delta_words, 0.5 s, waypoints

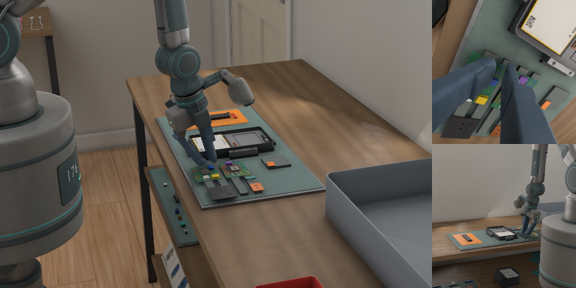R -41 665 1507, 23 97 13, 86 -26 45, 13. Base. Camera 706, -1 39 92, 100 4 0

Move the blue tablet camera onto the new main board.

R up 4 tipaway 0 B500500500
